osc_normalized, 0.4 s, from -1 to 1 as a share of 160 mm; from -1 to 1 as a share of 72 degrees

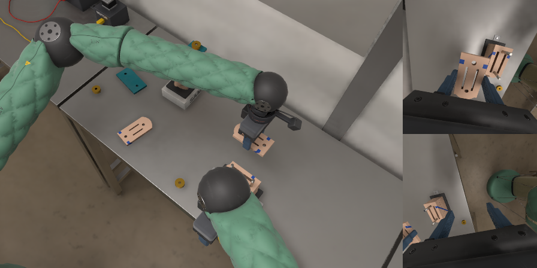R 520 -229 1102, 0 0 -100, -100 -1 0, 75. L 788 -147 1034, 0 0 -100, -100 -1 0, 55. Camera 331 -326 1879, 38 30 -87, 64 -77 2

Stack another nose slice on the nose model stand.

[-0.003, 0.000, 0.001, 0.000, 0.000, 0.000, -0.36, -0.407, -0.149, -0.016, -0.038, -0.001, -0.004, 0.18]
